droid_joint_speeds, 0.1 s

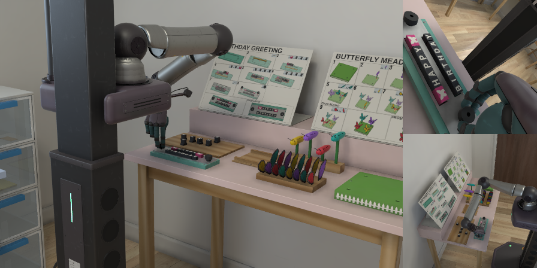R joints 11 91 60 88 115 -87 39, 386 160 39, 2 0 -100, -85 -52 -1, 18, tips 15 31 124, 24 63 125, 6 63 125, -10 42 56, -22 41 51. Torso joints 775. Base. Camera -999 -1054 589, 77 58 -27, 60 -80 2

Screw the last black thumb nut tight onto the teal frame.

[0.65, 0.05, 0.16, 0.23, 0.37, 0.67, 1.30, 0.97, 0.000, 0.000, 0.000, 0.000, 0.000, 0.000, 0.000, 0.000, 0.000, 0.000, 0.000, 0.000, 0.000, 0.000, 0.000, -0.036, 0.000, 0.000, 0.00]
